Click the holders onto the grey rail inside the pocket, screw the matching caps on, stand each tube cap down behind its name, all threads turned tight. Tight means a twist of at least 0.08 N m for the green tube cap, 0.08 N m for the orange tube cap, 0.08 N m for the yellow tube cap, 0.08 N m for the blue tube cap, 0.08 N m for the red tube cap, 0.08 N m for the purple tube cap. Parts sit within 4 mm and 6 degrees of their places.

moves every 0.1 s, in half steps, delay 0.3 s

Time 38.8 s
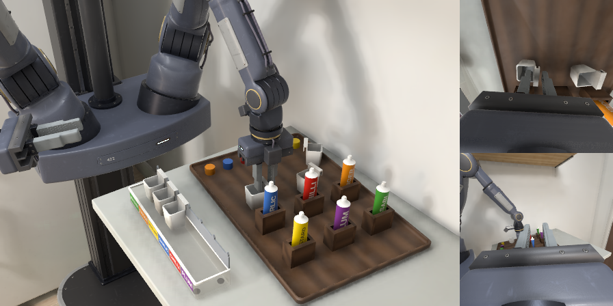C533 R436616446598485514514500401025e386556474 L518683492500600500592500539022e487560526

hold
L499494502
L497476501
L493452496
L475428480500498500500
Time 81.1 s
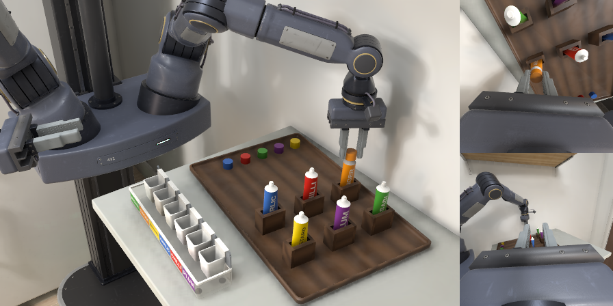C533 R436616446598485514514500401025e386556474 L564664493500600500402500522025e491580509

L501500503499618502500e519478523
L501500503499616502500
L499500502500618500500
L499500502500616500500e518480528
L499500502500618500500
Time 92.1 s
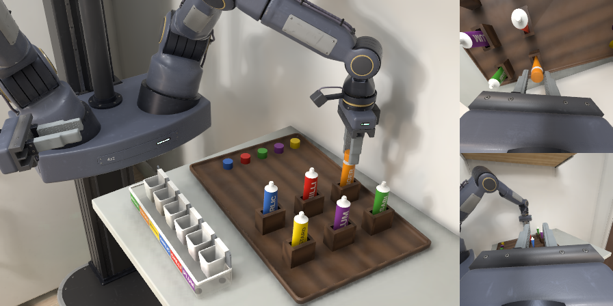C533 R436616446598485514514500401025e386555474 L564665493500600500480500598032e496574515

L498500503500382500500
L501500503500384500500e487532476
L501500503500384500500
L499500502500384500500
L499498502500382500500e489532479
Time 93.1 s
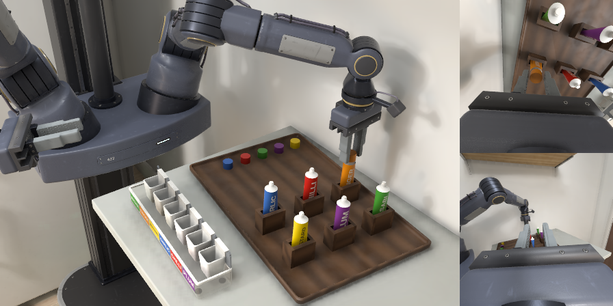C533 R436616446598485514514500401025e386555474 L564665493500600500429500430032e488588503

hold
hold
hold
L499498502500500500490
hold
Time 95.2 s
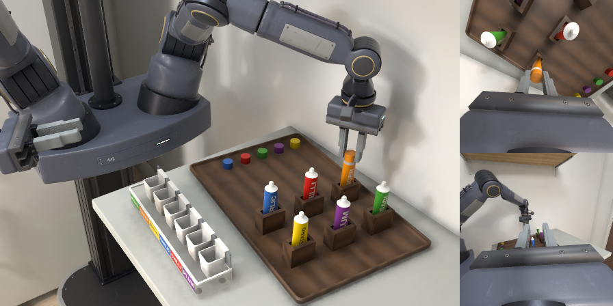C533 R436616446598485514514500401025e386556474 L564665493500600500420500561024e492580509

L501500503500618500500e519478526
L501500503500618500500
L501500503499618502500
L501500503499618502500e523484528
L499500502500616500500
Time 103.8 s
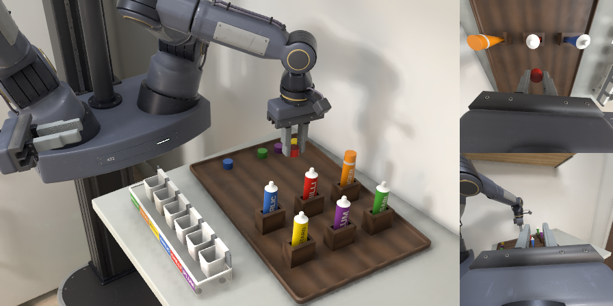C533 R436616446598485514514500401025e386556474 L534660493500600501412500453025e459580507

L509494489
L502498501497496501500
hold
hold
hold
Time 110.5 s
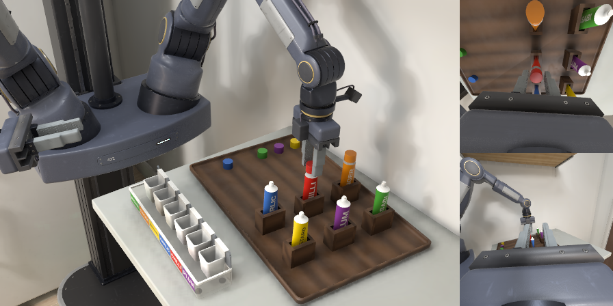C533 R436616446598485514514500401025e386555474 L542664482500600500546500411033e503560534

L501500503500384500500
L499498502500386500500
L499498502502384501500
L499500502502382501500
L499500502500382500500e464518466
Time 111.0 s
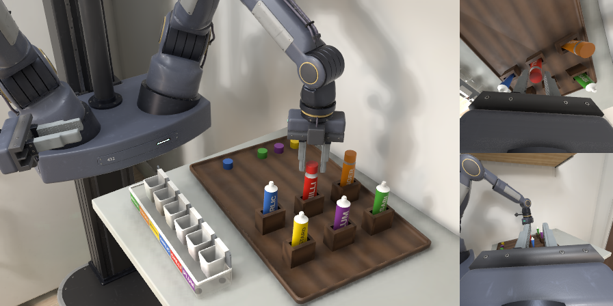C533 R436616446598485514514500401025e386556474 L542664482500600500600500497033e494562527

L501498503500386500500
L501498503500386500500
L501500503500384500500e468524469
L501500503500384500500
L499498502500386500500
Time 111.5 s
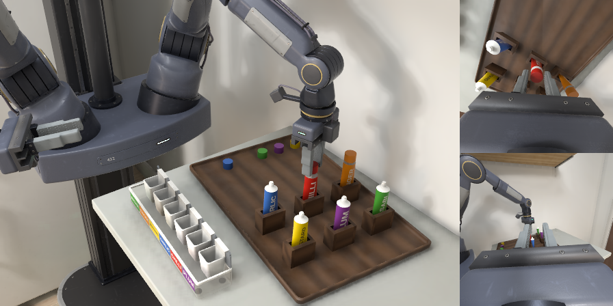C533 R436616446598485514514500401025e386556474 L542664482500600500551500586033e486565519

L499498502500384500500e470530472
L498498503501382498500
L500500504501384498500
L501500503498386499500
L501500503498386499500e481534474
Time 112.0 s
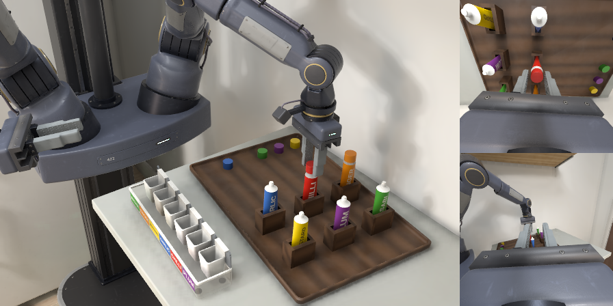C533 R436616446598485514514500401025e386556474 L542664482499600500449500586033e477572512

L501498503500386500500
L501498503500384500500
L501500503500382500500e485536479
L501500503500392500500
L499498502500406500500
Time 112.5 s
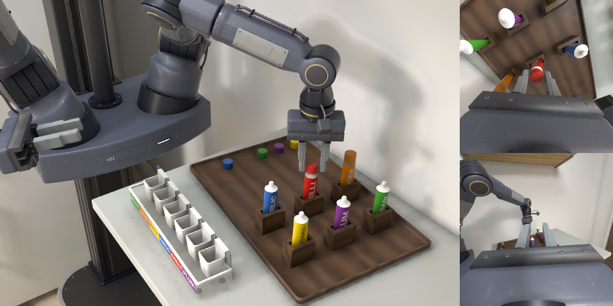C533 R436616446598485514514500401025e386555474 L541664482500600500400500498033e471580506

L501498503498434499500
L501500503498468499500
L501500503
hold
hold
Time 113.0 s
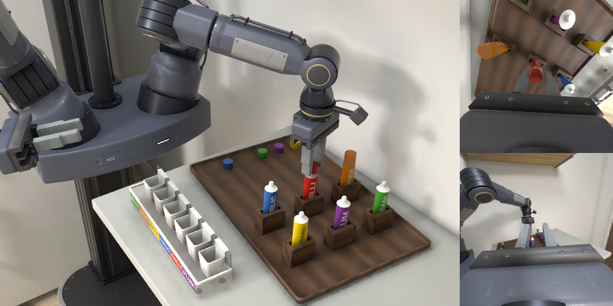C533 R436616446598485514514500401025e386556474 L541664482500600500440500420033e468586502

L501498503500500500489
hold
hold
hold
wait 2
L499500502500518500500e501504498
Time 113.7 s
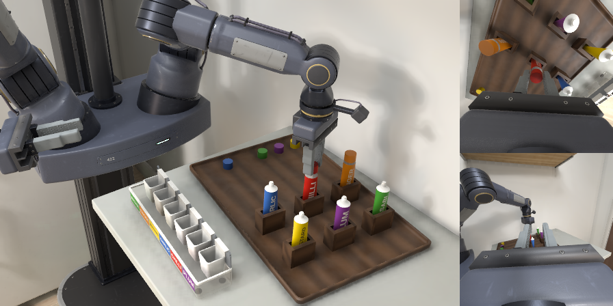C533 R436616446598485514514500401025e386556474 L542664482500600500443500418025e468587502

L499500502500552500500
L499500502500584500500
L501500503500604500500e515474514
L501500503500614500500
L499500502500616500500e518472516
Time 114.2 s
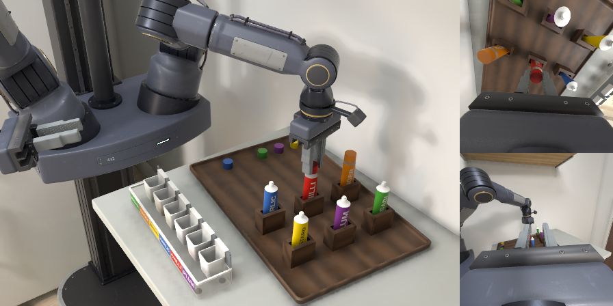C533 R436616446598485514514500401025e386556474 L542664482501600500424500435025e468586502

L498500503500616500500
L500500504500616500500
L501500503502616501500e524474522
L501500503502618501500
L501500503500616500500e526476523
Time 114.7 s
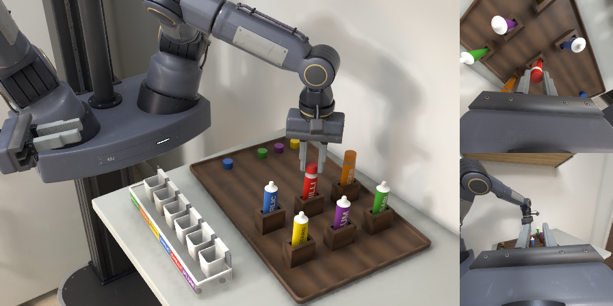C533 R436616446598485514514500401025e386555474 L541664482501600500405501532025e472578507

L500500504499618502500
L500500504500620500500
L501500503500616500500e530478523
L501500503500614500500
L501500503500616500500
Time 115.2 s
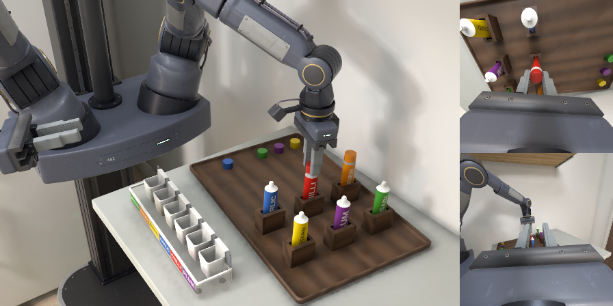C533 R436616446598485514514500401025e386556474 L541664482500600500485500599025e479570514

L501500503500616500500
L501500503500618500500e532488524
L501500503500618500500
L499500502500616500500
L499500502500618500500
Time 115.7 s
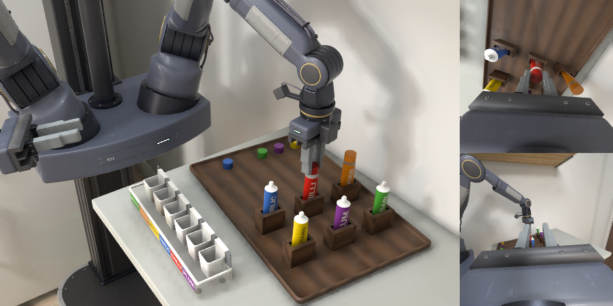C533 R436616446598485514514500401025e386556474 L541664482500600500580500560025e488564522

L501500503500618500500e533494523
L501500503500616500500
L499500502500616500500
L499500502500616500500
L499500502500618500500e530502520
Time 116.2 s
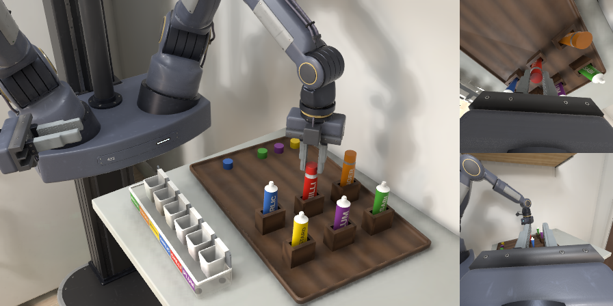C533 R436616446598485514514500401025e386555474 L542664482500600500591500458025e497561529

L499500502499618502500
L499500502499616502500
L499500502499618502500
L499500502500618500500e526506516
L499500502500608500500
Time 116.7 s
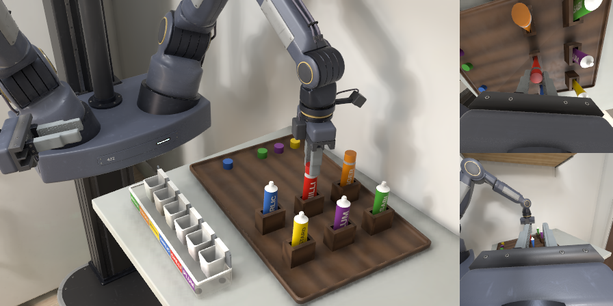C533 R436616446598485514514500401025e386556474 L542664482500600500495500400025e507561537

L499500502500598500500e536510522
L499500502499570502500
L501500503497534501500e524508515
hold
L499500502500500500500
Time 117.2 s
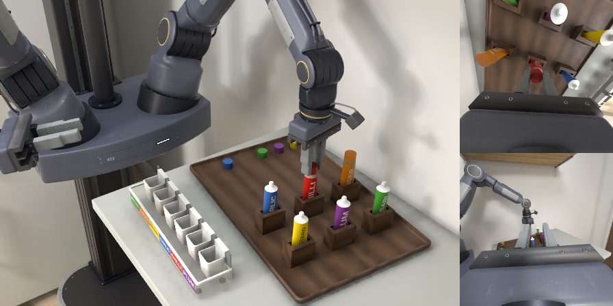C533 R436616446598485514514500401025e386555474 L541664482500600501421501439025e513562541

hold
hold
L499500502500500500510
L499500502500500500507
hold
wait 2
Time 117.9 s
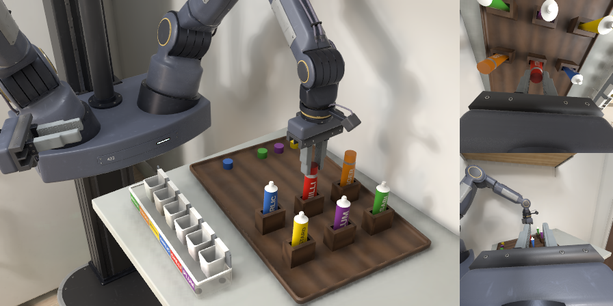C533 R436616446598485514514500401025e386555474 L542664482500600500416500445025e516563543

hold
L499498502498482499500
L499498502498448499500
L499498502500416500500
L499498502500398500500
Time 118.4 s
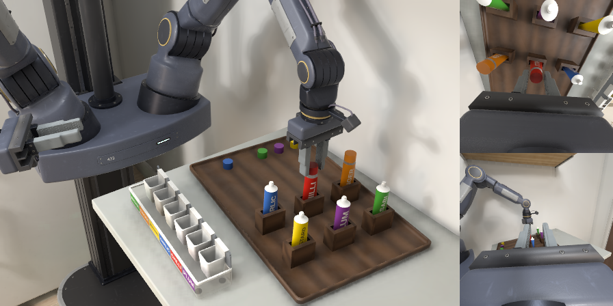C533 R436616446598485514514500401025e386555474 L542665482500600500417500444032e516563543

L499498502500388500500
L499498502500382500500e470496477
L501498503500384500500
L499500502500384500500
L499500502500382500500
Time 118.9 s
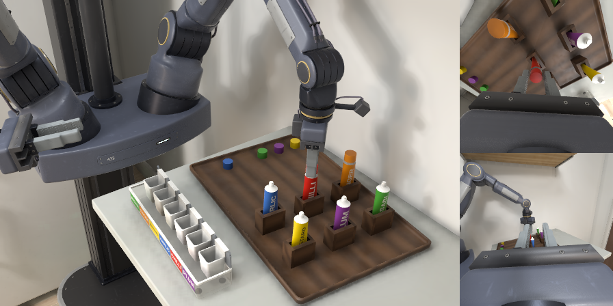C533 R436616446598485514514500401025e386555474 L541665482500600500487500401032e512561540

L499500502500382500500e466500472
L501498503500384500500
L498498503500384500500
L500498504500384500500
L501500503500382500500
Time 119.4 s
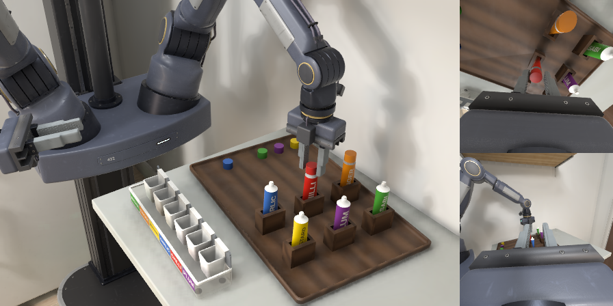C533 R436616446598485514514500401025e386556474 L542665482500600500582500442032e504561534

L499500502500384500500e464510466
L499498502500382500500
L499498502500384500500
L501498503500384500500
L501500503500384500500
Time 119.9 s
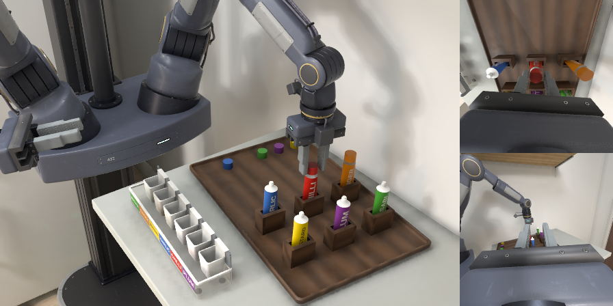C533 R436616446598485514514500401025e386556474 L541665482500600500589500545032e495562527

L501500503500384500500e464522466
L498500503500382500500
L499498502500384500500
L501498503500384500500
L501498503500382500500e468530469
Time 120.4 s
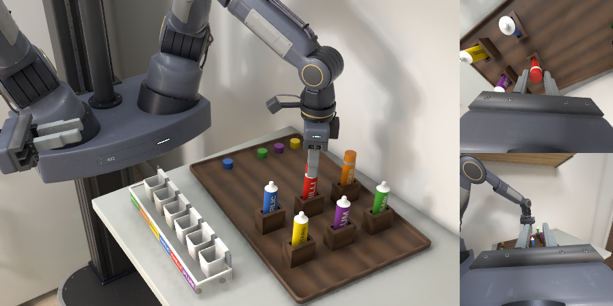C533 R436616446598485514514500401025e386556474 L542665482500600500502500600032e486565519

L498500503500384500500
L499500502500384500500
L501500503500384500500
L501498503500384500500e476534474
L500498504500384500500
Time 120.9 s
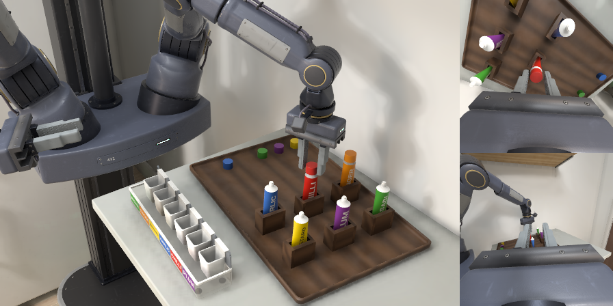C533 R436616446598485514514500401025e386556474 L541665482500600500408500540032e476574511

L501500503500384500500
L501500503501390498500
L501500503501402498500e484532481
L499498502500430500500
L499498502498466499500
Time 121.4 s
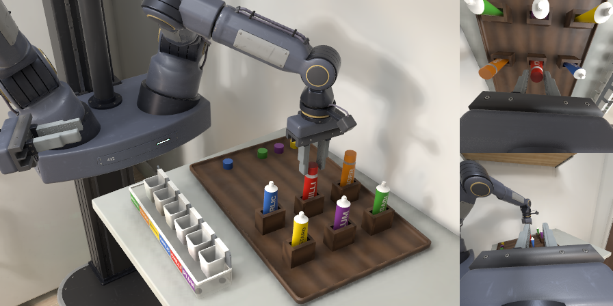C533 R436616446598485514514500401025e386556474 L542665482500600500415500448032e471580506

hold
L500500504500500500500
hold
L501500503500500500490
hold
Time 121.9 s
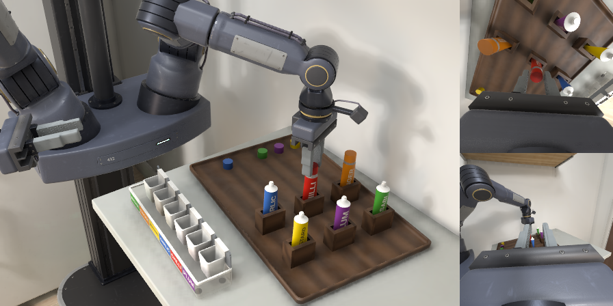C533 R436616446598485514514500401025e386556474 L541664482500600500443500418032e469584503

hold
hold
L501498503500520500500
L501498503500552500500
L501498503499582502500e514480511
L501498503499602502500
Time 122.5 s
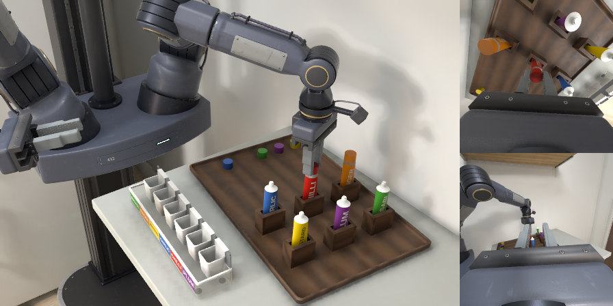C533 R436616446598485514514500401025e386556474 L541665482500600500443500418024e469584503

L499500502500614500500
L500498500500620500500e521470520
L501498503500616500500
L501500503500616500500
L499500502500616500500
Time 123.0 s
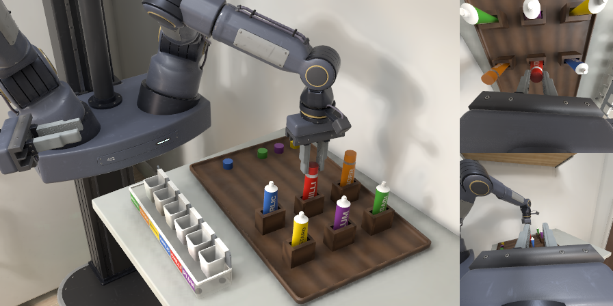C533 R436616446598485514514500401025e386555474 L541665482500600500400500490024e473577508

L499498502500618500500e528476524
L499498502501616503500
L499498502502618501500
L498498503500618500500
L500500504500620500500e533482527
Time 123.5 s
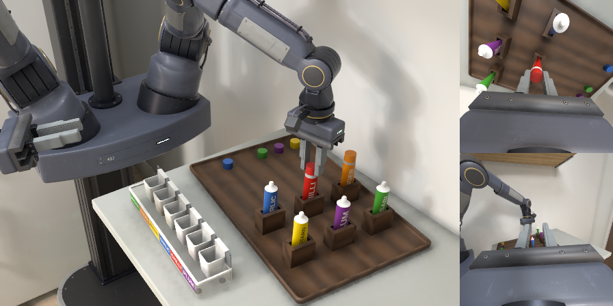C533 R436616446598485514514500401025e386556474 L541665482501600500436501576024e479570513

L500500504502616501500
L499498502502618501500
L499498502499618502500
L501498503499616502500e532490524
L500500504500618500500
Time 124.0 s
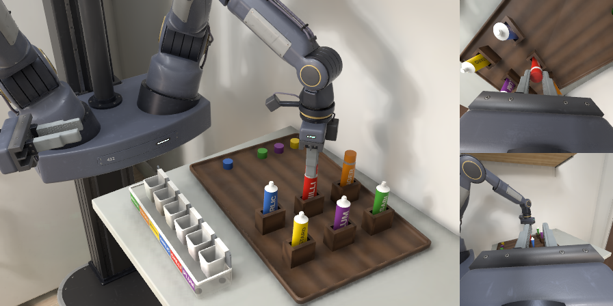C533 R436616446598485514514500401025e386556474 L541665482500600500537500593024e487564521

L498500503500616500500
L498498503500616500500
L499498502500616500500
L499498502500618500500
L499498502500616500500e529502518
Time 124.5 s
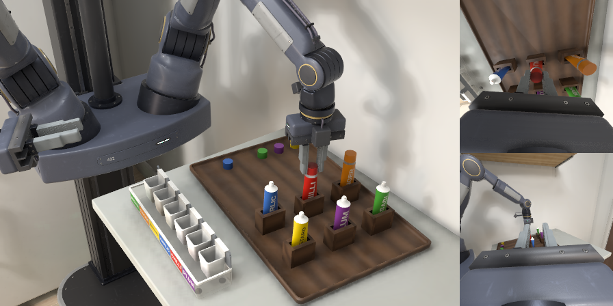C533 R436616446598485514514500401025e386556474 L541665482500600500599500510024e497561529

L501498503500616500500
L498500503500614500500
L500500504500618500500
L501500503502620501500
L501500503502618501500e527508514
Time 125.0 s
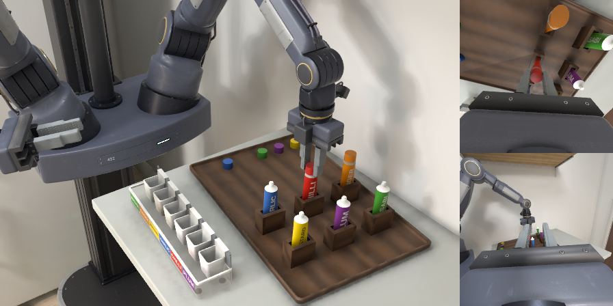C533 R436616446598485514514500401025e386556474 L541665482500600500557500418024e505561535

L499500502499618502500
L499498502499612502500
L501500503500600500500
L501500503500570500500
L499498502500534500500
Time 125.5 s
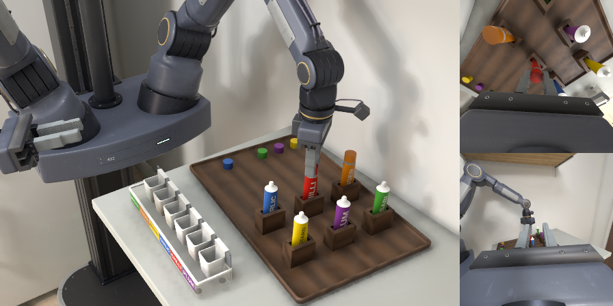C533 R436616446598485514514500401025e386555474 L541665482500600500455500411025e513562541

hold
hold
hold
hold
hold
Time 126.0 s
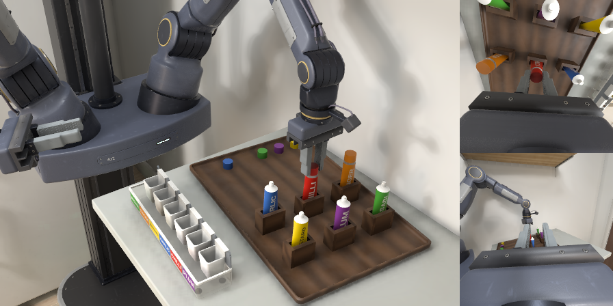C533 R436616446598485514514500401025e386556474 L542665482500600500416500445024e517563543

L498498503
hold
hold
hold
L499498502500500500510
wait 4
L499498502
L499488502
